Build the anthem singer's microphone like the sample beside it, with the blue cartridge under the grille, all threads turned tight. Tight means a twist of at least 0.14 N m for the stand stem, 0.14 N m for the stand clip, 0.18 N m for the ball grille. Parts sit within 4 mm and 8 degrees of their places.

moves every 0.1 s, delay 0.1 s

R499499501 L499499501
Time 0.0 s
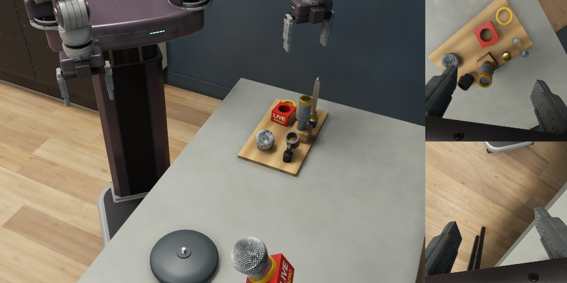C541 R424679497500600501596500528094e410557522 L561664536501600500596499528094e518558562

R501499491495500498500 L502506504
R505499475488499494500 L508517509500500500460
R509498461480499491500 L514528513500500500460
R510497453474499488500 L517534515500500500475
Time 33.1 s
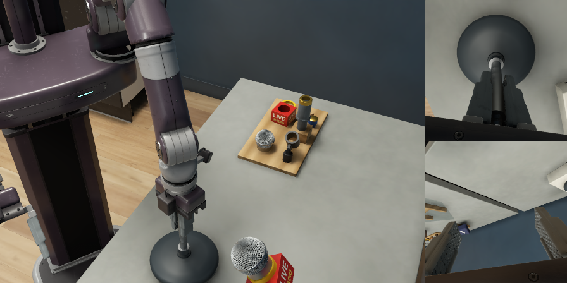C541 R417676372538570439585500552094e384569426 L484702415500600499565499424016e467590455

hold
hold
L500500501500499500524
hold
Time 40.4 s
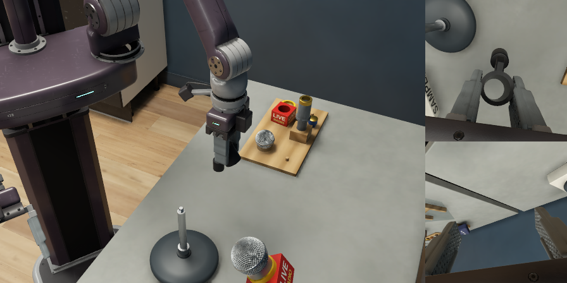C541 R418676372538570439585500552094e384569426 L505673440500600499554501584036e473568479

L469487462500525500500
L474492467499520500500
L482496477499513500500
L491498490
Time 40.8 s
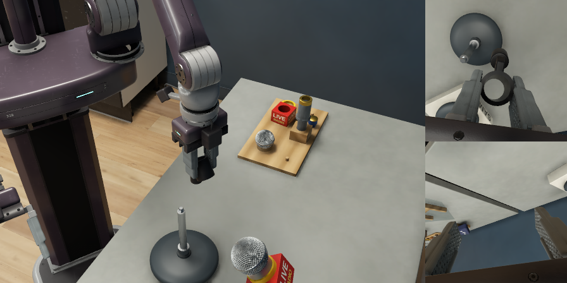C541 R417676372538570439585500552094e384569426 L493668424500600500581500559036e466568472

L497499498500502501500
hold
L500499501
hold
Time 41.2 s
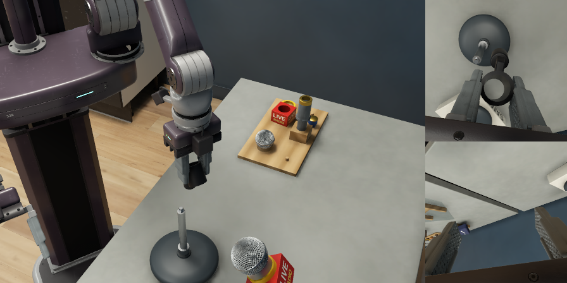C541 R418676372538570439585500552094e384569426 L490668421500600500584501554036e465569470

L497500495
L493502484499500500500
L491505477
L490507477
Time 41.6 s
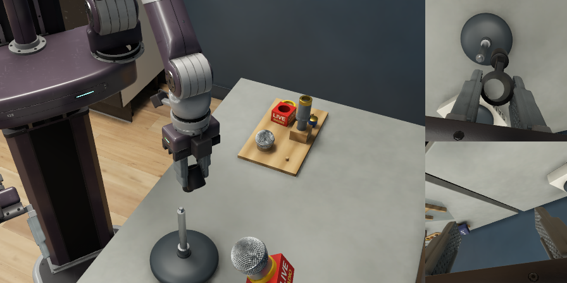C541 R418676372538570439585500552094e384569426 L489668418500600499584501554036e465570468

L493508484
L496508493
L499508499
L500508502499500500500
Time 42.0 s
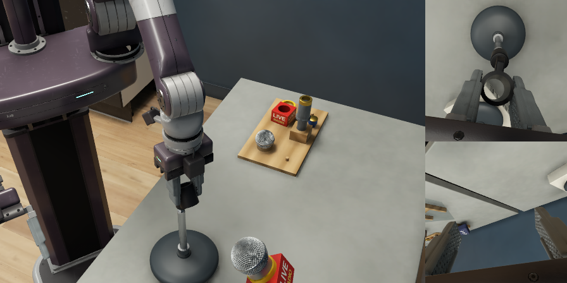C541 R417676372538570439585500552094e384569426 L487672410499600499584501554036e464574463

L500507502
hold
hold
hold
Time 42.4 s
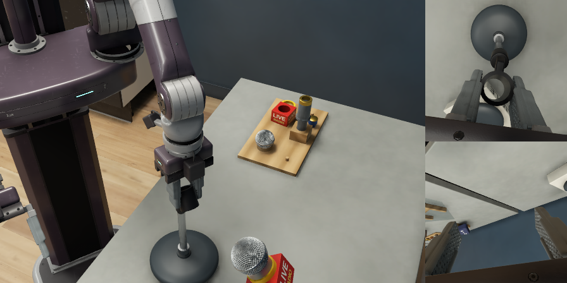C541 R417676372538570439585500552094e384569426 L487673411499600498584501554036e465575463

L499500501
L499497502
L499496502
L499497503
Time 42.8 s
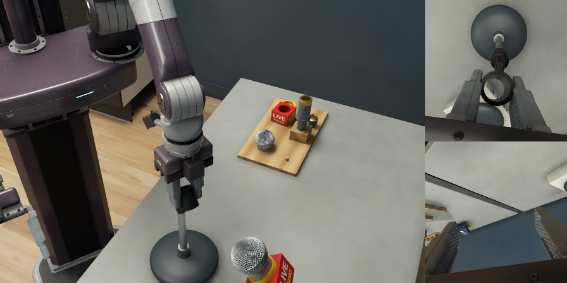C541 R418676372538570439585500552094e384569426 L487673410499600498584501554036e465575463

L499500502
L499502502
L499504501
L500504501
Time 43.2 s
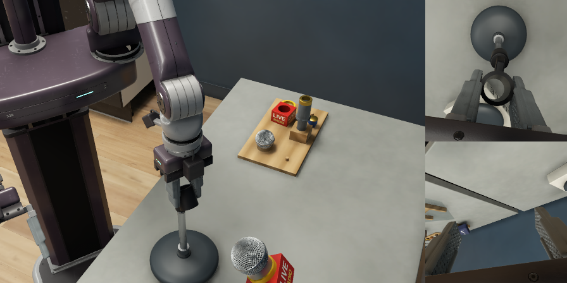C541 R417676372538570439585500552094e384569426 L486674411499600498584501554036e464575463

L500502501
hold
hold
L496500500500523500500
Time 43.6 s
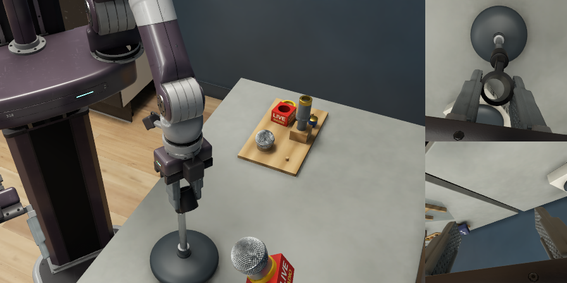C541 R417676372538570439585500552094e384569426 L486674411499600498584501554036e465575463

L492500499500547499500
L490500500500557499500
L490500502500557500500
L490500504500557500500
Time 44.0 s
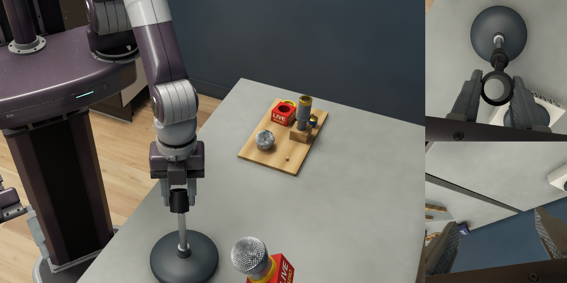C541 R417676372538570439585500552094e384569426 L483674410499600499600501493036e463575462

L491500505500557499500
L492500507500557499500
L494500509500558500500
L495500510500558500500
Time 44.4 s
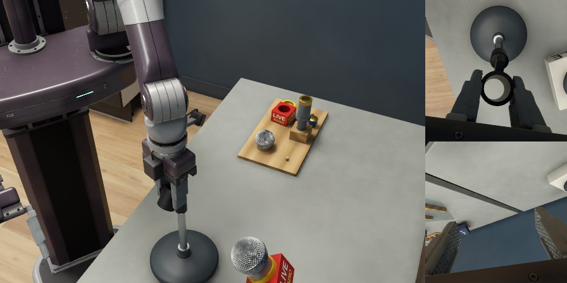C541 R417676372538570439585500552094e384569426 L480674412500600500562500421036e461574463

L497501511500557499500
L499501511500557499500
L501500511500557499500
L503500510500557499500
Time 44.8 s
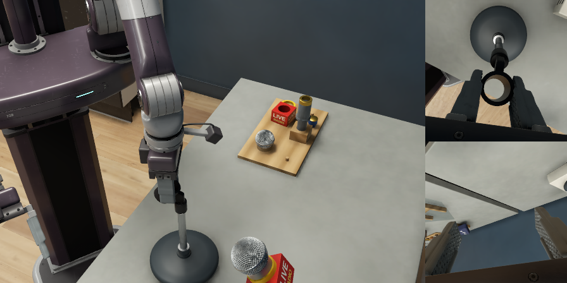C541 R417676372538570439585500552094e384569426 L479675416501600500482500402036e460572465

L504500509500553499500
L503500506500534499500
hold
L500500502500502500500
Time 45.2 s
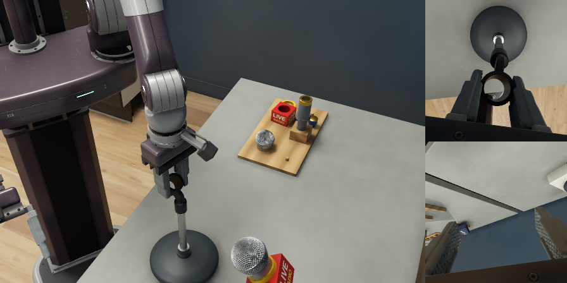C541 R418676372538570439585500552094e384569426 L480675419501600500428501430036e461571467

hold
hold
L499500501500499499530
hold
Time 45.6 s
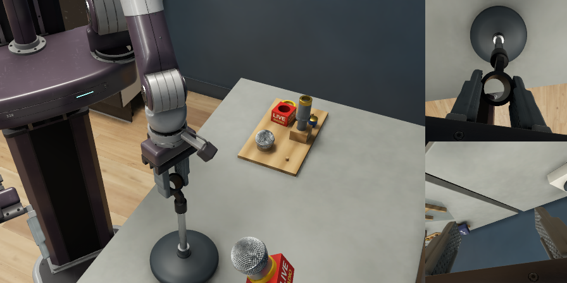C541 R417676372538570439585500552094e384569426 L480675419501600500428501431036e461571467

hold
L500499501
L500500503
L500506512499501501500
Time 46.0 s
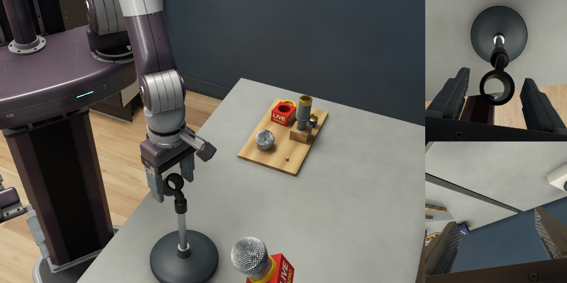C541 R417676372538570439585500552094e384569426 L480675419502600500428502430066e460571467

L501512522
L510509532499500501500
L522503535
L536500523500499500500
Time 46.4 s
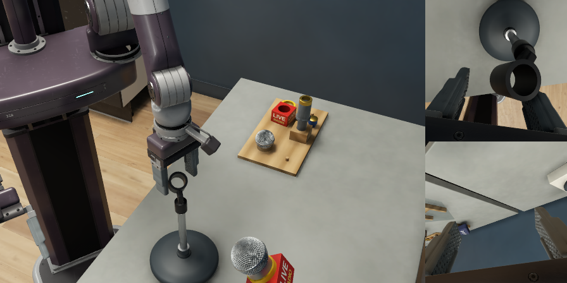C541 R417676372538570439585499552094e384569426 L483679429501600499428500431066e462570470

L543499505
L540499485500498500500
L531499469
L512499459500498499500
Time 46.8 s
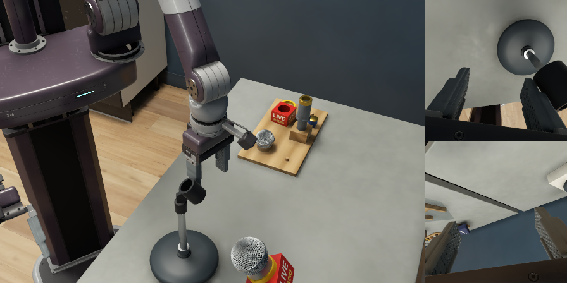C541 R418676372538570439585500552094e384569426 L499679428500600499429499430066e471572471

L493499456
L473499464500499499500
L459499477500499499500
L454499497499499499500
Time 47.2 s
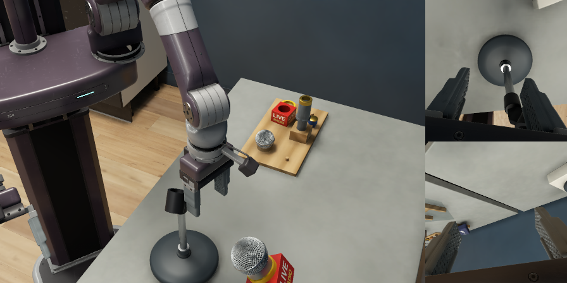C541 R418676372538570439585500552094e384569426 L495679412500600500430500428066e470579462

L457499516499499500500
L469499534499498501500
L486499544
L507500545
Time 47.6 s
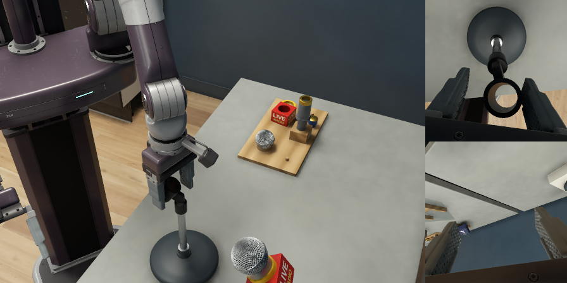C541 R417676372538570439585499552094e384569426 L479679420501600498432500427066e461573465

L524500539501499500500
L538500524501498500500
L544500506
L541500485501499500500
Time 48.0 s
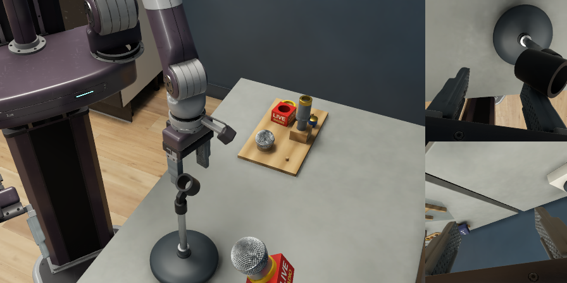C541 R417676372538570439585500552094e384569426 L491679433500600499433499426066e466569473

L531499469
L513499459500498499500
L494499457
L474499465
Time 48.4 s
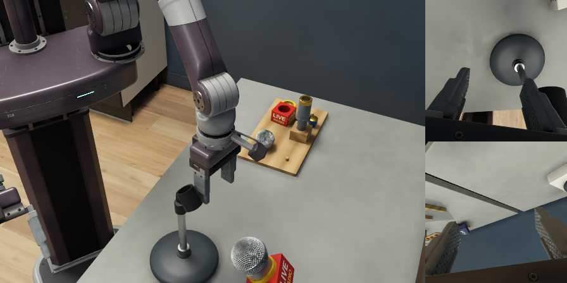C541 R418676372538570439585500552094e384569426 L501679419500600499435500424066e473577467

L460499477499499500500
L454499497499498500500
L457499517
L469499534500499500500
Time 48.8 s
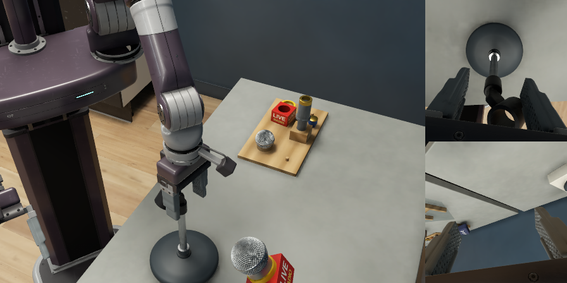C541 R417676372538570439585500552094e384569426 L484679413501600499436500423066e465577462

L486500544
L507500545500499501500
L524500539500498501500
L538500524
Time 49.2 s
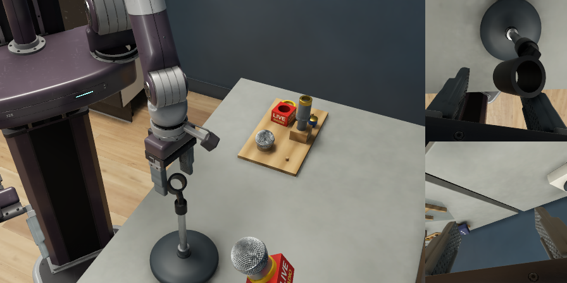C541 R417676372538570439585499552094e384569426 L481679430501600498437499422066e461570470

L544500506501499500500
L542499485501499500500
L532499469
L513499458500498499500
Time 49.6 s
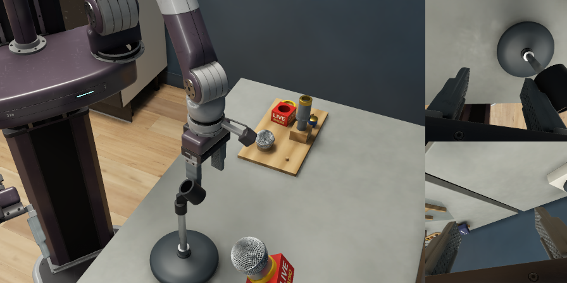C541 R418676372538570439585500552094e384569426 L498679429500600499439499421066e470572472

L494499456
L474499464
L460499477500499499500
L454499497
